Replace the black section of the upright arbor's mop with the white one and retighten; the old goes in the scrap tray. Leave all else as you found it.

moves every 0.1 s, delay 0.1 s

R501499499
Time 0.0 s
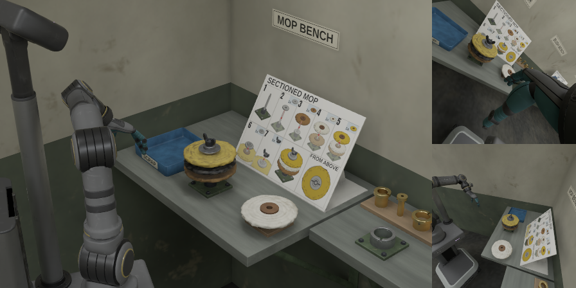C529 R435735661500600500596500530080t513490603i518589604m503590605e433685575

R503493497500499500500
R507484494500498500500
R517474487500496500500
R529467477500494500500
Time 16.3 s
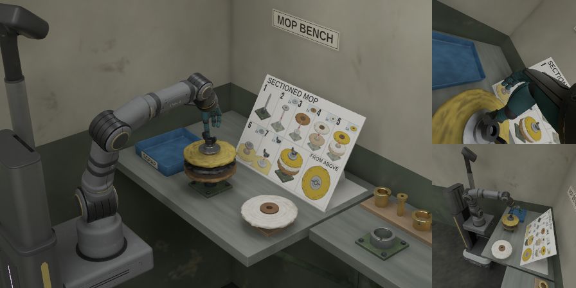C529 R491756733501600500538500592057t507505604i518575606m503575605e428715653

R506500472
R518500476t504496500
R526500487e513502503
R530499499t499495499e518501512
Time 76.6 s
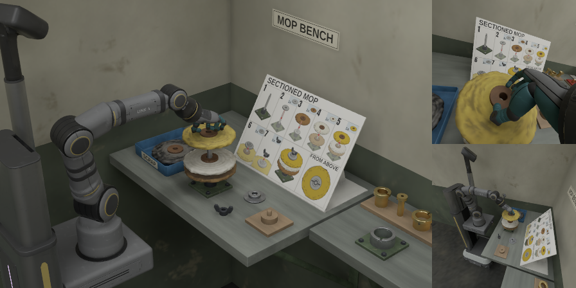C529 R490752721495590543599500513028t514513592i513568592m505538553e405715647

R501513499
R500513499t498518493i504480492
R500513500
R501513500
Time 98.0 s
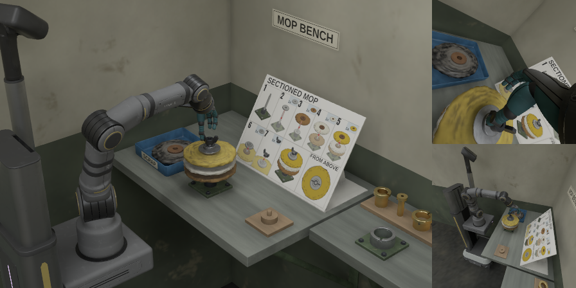C529 R490756732500600500538500592069t510494603i518576605m503575605e424714653

R529499502t503508501
R527499488t501508501
R520500478t497507500
R509501471t495505500
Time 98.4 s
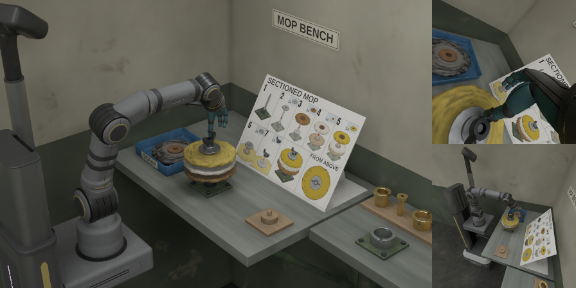C529 R498756732500600500538500592061t519502605i518576605m503575605e427714661

R497502470t492500500
R484502475t492495500
R474502485t495491500
R471501499t498491499
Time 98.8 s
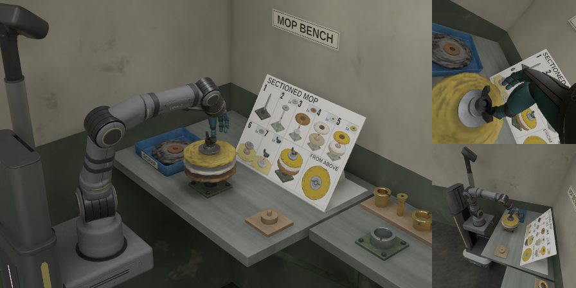C529 R497756724501600500538500592055t510508605i518576605m503575605e425713657

R473500512t501492499
R483500522t502493499
R494501528t504496500
R508502528t505499501
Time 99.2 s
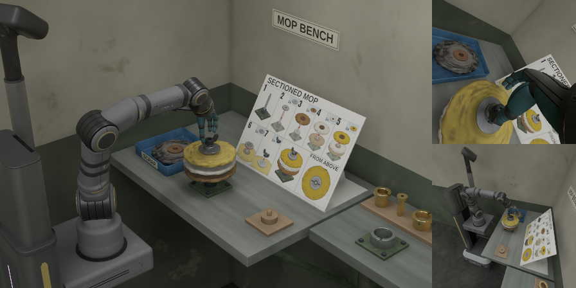C529 R489756727501600500538500592065t508498603i518576605m503575605e421714652

R519502523500500501500t506501501
R526500511t505503501
R529498499500500499500t502505501e487501571
R526497487t500507501e492504548
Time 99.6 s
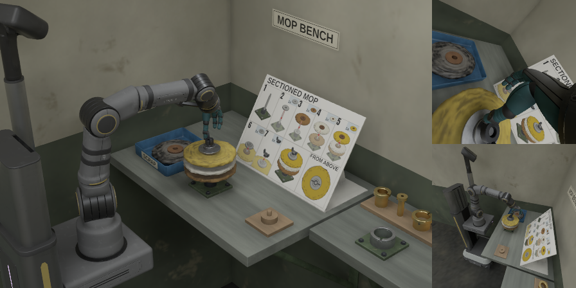C529 R494757734498600499538502592067t517496604i518576605m503575605e420712668

R520499476t496506500
R507501470t494503500
R495503469t492498500e513499427
R483503476t492492499e510503420
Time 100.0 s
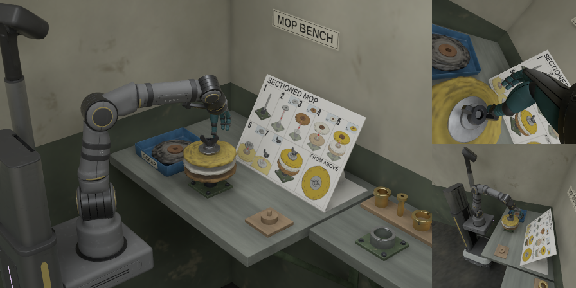C529 R499756728501600499538500592052t515510605i518576605m503575605e418712677

R475502485t496488499
R472498501t499489499
R475498513t501492499
R485500524t503494500
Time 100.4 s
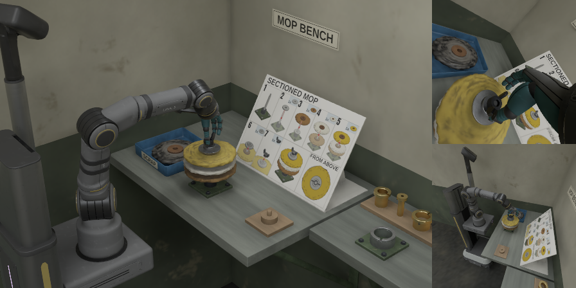C529 R491757724500600499538500592062t508500604i518576605m503575605e420713655

R496501529t504497500
R509501527t505500501
R520501521t506503501
R527500509t505505501
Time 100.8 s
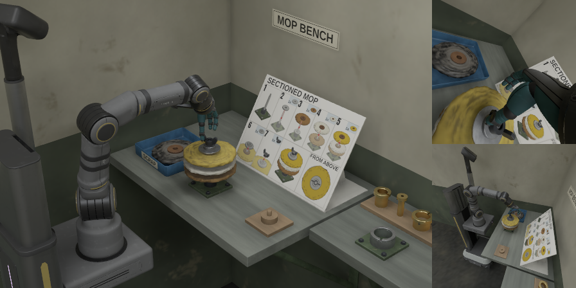C529 R490757732500600499538501593068t511494604i518576605m503575605e420712660

R529499498t503507501
R525499485501500499500t499507501
R518500475t495506500
R505501469t493503500
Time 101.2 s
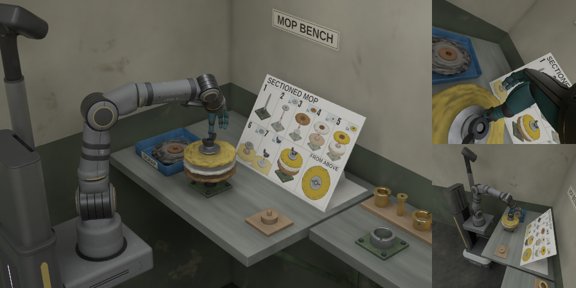C529 R498757732500600499538500592060t520503605i518576605m503575605e419712677

R494501469t492498499
R486502476t493493499
R484501486t496490499
R488499494t498491500
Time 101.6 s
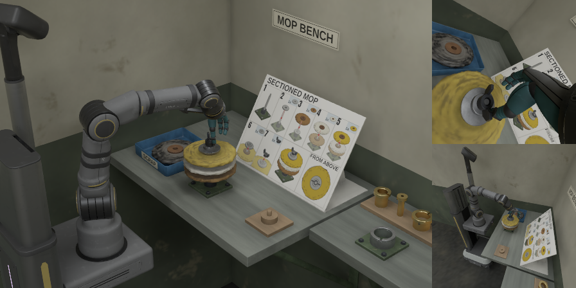C529 R497757723500600500538500592057t510506604i518576605m503575605e420712663

R493499499t501493500
Rt502495500
Rt504497500
Rt504498500
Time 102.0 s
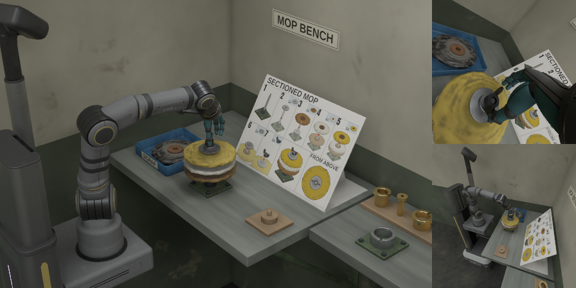C529 R494757723500600500538500592064t509499604i518576605m503575605e420713657

Rt504499500
Rt504500500
Rt504500500
Rt504501500
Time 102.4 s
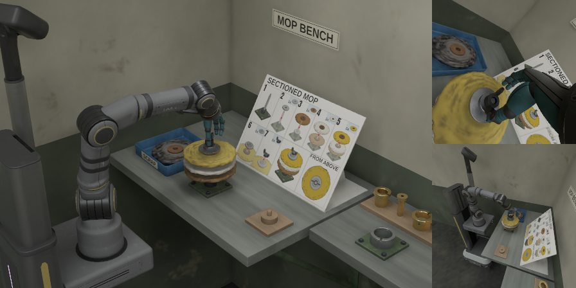C529 R494757723500600500538500593064t511499604i518576605m503575605e420713657

R495500501
R488500504t503501500
R484500511
R483500519t503501500
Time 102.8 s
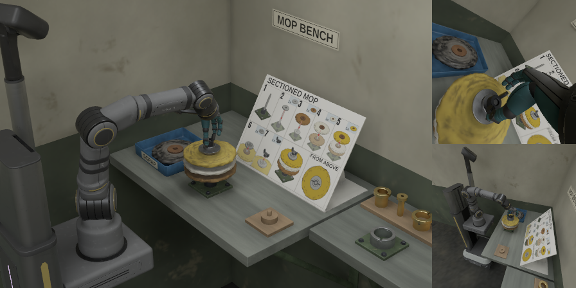C529 R492757723500600500538500592063t513500604i518576605m503575605e419713655

R491500526
R501500529t503502501
R510500525
R515500516
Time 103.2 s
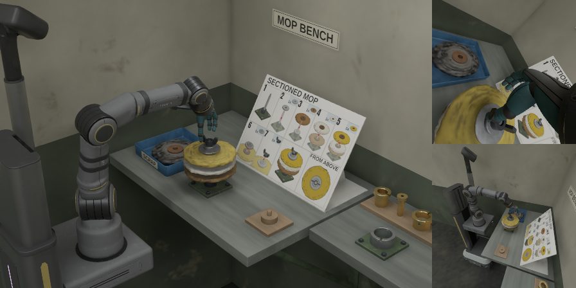C529 R489757731500600500538500593065t514498604i518576605m503575605e419712658

R514500508t501506501
R512500504t499508501
R509499502t496511501
Rt494512501
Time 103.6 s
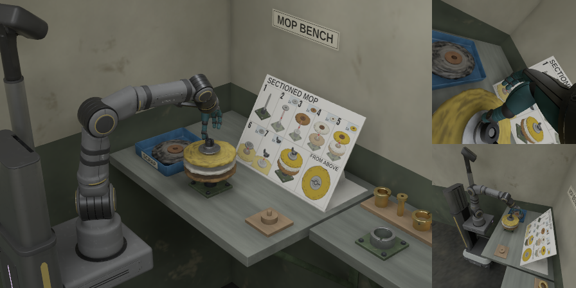C529 R493757734500600500538500592068t519494604i518576605m503575605e419712668

R505499501t493514501
Rt492514501
R504500501t491515501
Rt490516501
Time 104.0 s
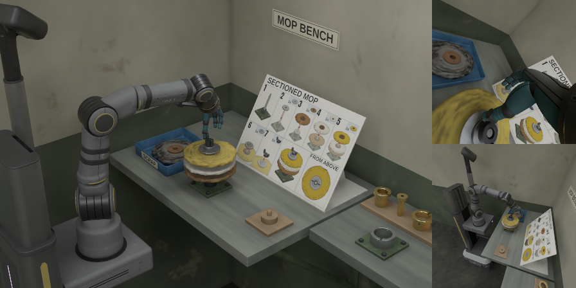C529 R493757734500600500538500592067t519496604i518576605m503575605e419712669

R501500500t489517500
R493499498t488518500
R487494496t487518500
R488482497t489517500e503502473
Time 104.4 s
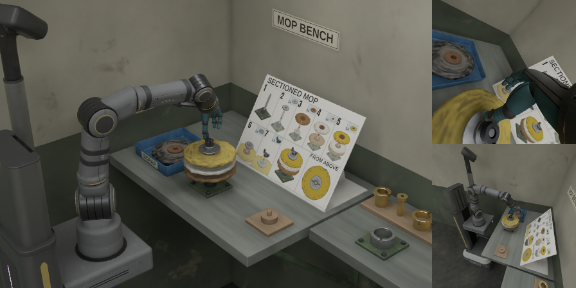C529 R492757734500600500539500592063t514500604i518576605m503575605e419712667

R493468496
R494458492
R491456485t499501500
R482462472t505492500
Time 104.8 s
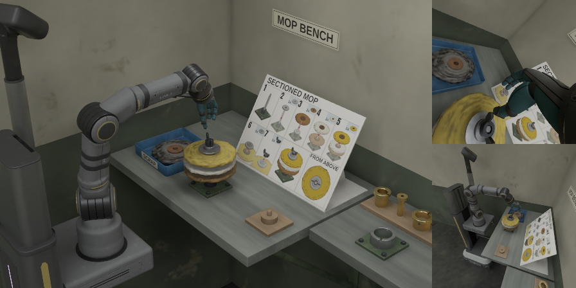C529 R488747732501600500538500592048t505514604i518576605m503575605e420712660

R475471462t507490500
R469479453t506491500
R467483451
R467485451
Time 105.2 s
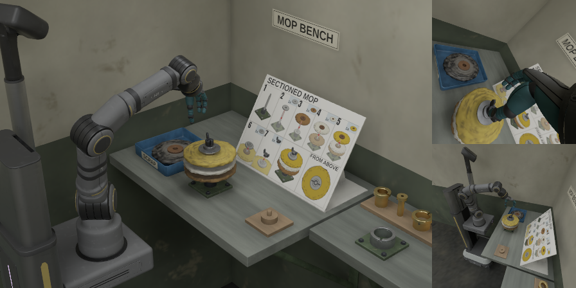C529 R480737720501600500538499592058t512505604i518576605m503575605e418715648

R470487456
R476490464
R483493475
R491497486
